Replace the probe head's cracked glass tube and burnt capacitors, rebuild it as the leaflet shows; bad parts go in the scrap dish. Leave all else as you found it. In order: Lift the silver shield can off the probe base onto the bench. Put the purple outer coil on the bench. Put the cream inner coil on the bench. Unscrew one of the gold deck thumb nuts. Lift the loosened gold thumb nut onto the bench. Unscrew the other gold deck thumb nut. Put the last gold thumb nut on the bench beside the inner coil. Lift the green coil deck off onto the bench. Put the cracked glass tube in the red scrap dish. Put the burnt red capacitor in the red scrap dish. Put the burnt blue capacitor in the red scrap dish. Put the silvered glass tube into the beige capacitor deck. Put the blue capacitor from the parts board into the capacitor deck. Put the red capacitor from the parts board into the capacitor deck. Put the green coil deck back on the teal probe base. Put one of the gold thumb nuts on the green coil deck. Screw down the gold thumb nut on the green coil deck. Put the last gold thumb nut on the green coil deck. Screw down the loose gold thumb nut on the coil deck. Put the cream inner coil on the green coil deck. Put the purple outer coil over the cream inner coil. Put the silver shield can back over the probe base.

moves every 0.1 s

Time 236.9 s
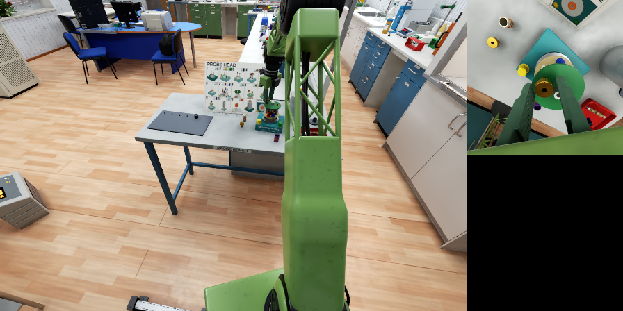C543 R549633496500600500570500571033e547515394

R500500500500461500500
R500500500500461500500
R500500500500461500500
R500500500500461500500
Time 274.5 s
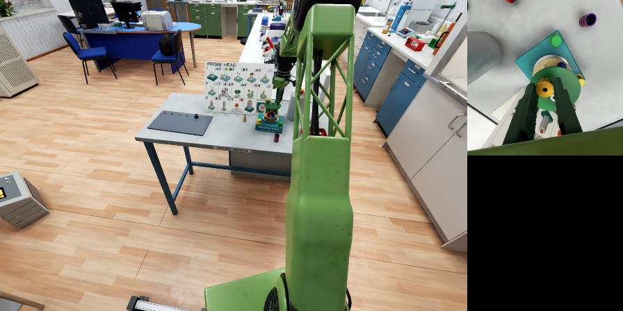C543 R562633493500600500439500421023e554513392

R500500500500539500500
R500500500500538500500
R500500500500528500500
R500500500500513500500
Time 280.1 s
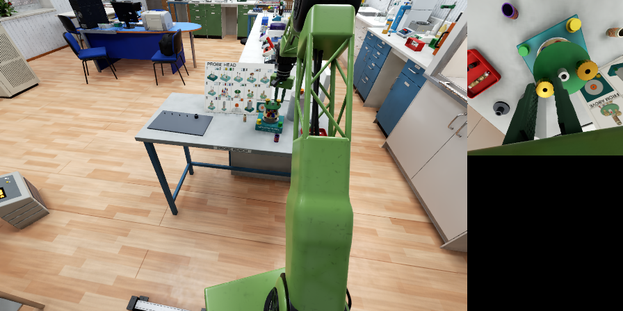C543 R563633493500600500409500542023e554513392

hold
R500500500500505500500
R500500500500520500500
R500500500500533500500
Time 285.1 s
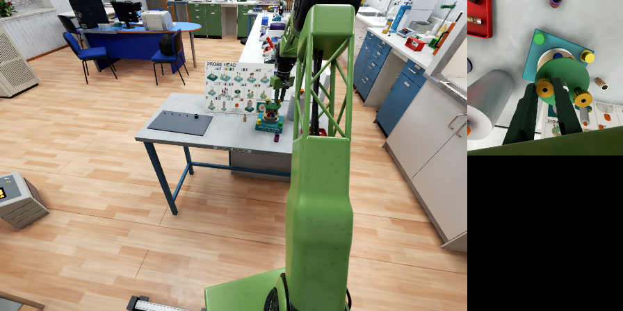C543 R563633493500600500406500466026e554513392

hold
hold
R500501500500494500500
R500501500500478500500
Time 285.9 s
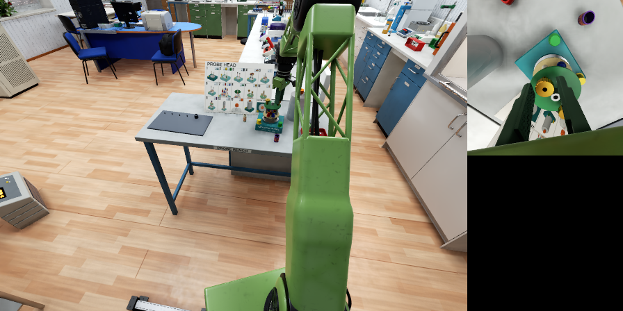C543 R563633493500600500448500414033e554513392

R500500500500461500500
R500500500500461500500
R500500500500461500500
R500500500500461500500
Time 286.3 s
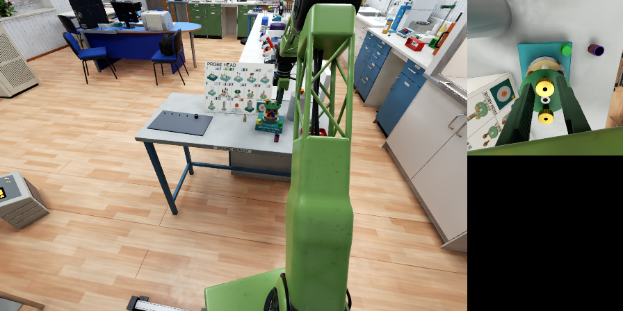C543 R563633493500600500506500400033e554513392

R500500500500461500500
R500500500500461500500
R500500500500461500500
R500500500500461500500
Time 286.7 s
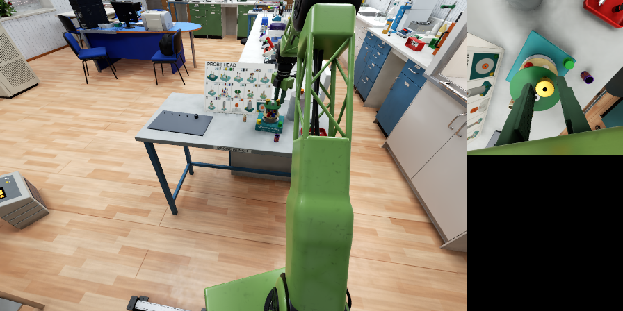C543 R563633493500600500562500421033e554513392

R500500500500461500500
R500500500500461500500
R500500500500461500500
R500500500500461500500
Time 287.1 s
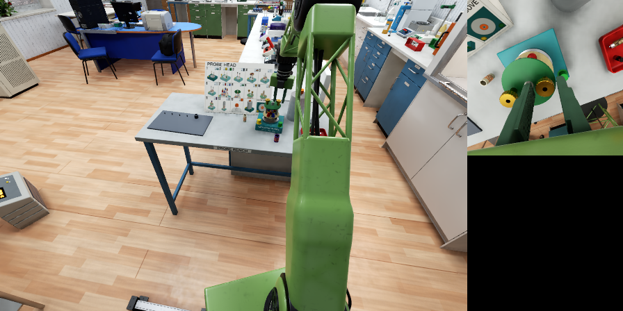C543 R563633493500600500595500470033e554513392

R500500500500460500500
R500500500500460500500
R500500500500461500500
R500500500500461499500
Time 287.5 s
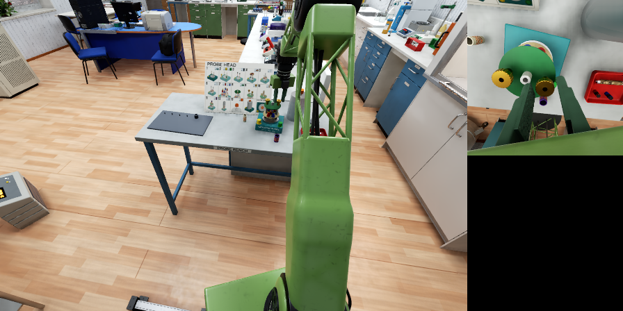C543 R563633493500600500595500530033e554513392

R500500500500461499500
R499500500500461500500
R500500500500461500500
R500500500500461500500
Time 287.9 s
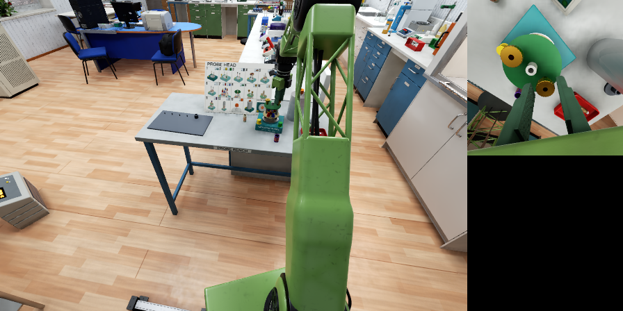C543 R562633493500600500561500579033e554513392

R500500500500461500500
R500500500500461500500
R500500500500461500500
R500500500500461500500
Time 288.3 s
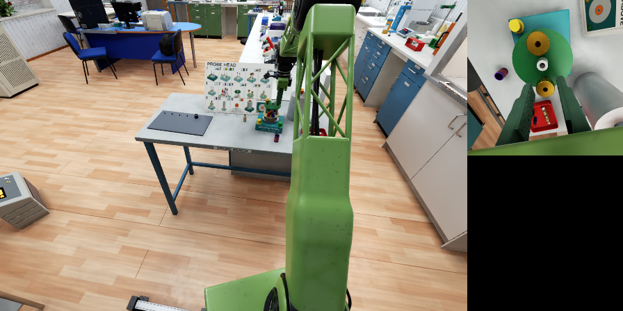C543 R562633493500600500513500599033e554513392

R500500500500461500500
R500500500500461500500
R500500500500461500500
R500500500500461500500
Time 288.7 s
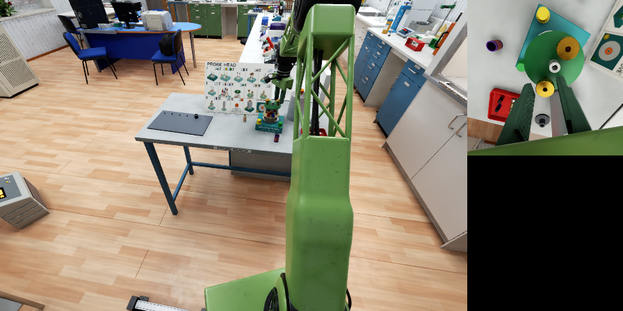C543 R562633493500600500448500586033e554513392

R500500500500461500500
R500500500500461500500
R500500500500463500500
R500500500500476500500
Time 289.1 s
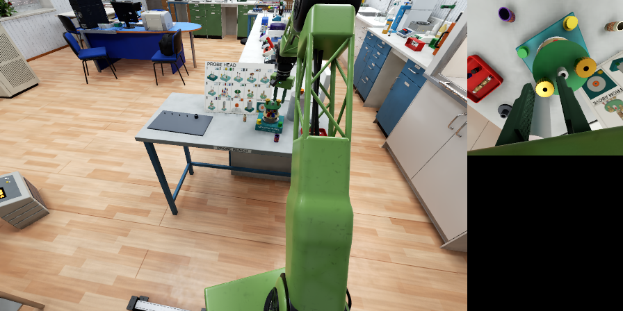C543 R562633493500600500411500545033e554513392

R500501500500491500500
hold
hold
R500500500500500500484
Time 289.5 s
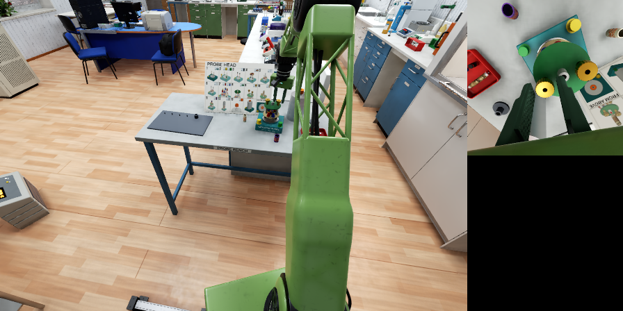C543 R562633493500600500409500542033e554513392

hold
hold
hold
R500500500500502500500
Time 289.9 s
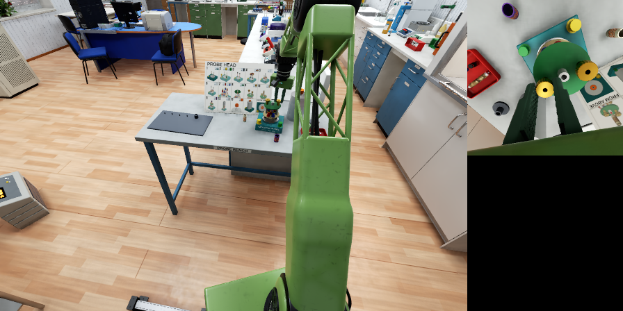C543 R562633493500600500409500542023e554513392

R500500500500516500500
R500500500500531500500
R500500500500538500500
R500500500500539500500
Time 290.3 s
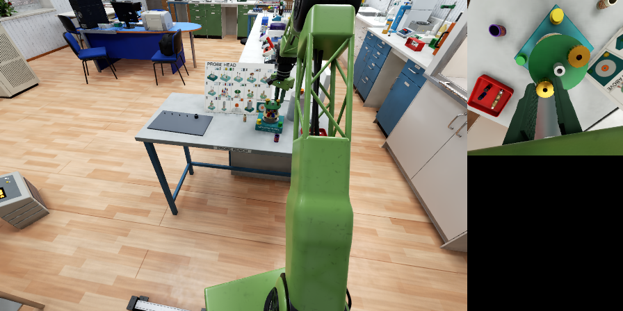C543 R562633493500600500438500578023e554513392

R500500500500539500500
R500500500500539500500
R500500500500539500500
R500500500500539500500
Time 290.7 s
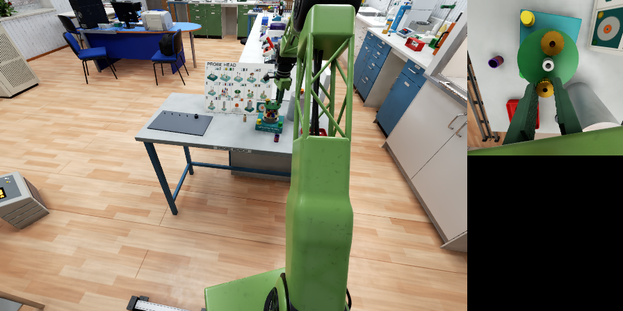C543 R562633493500600500493500600023e554513392

R500499500500539500500
R500499500500539500500
R500499500500539500500
R500499500500539500500
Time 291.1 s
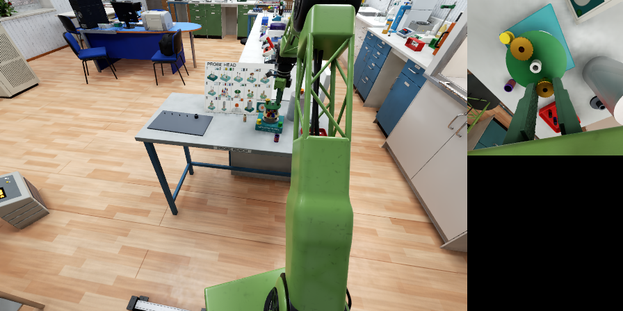C543 R562633493500600500551500586023e554513392

R500499500500540500500
R500499500500540500500
R500499500500539500500
R500499500500539500500
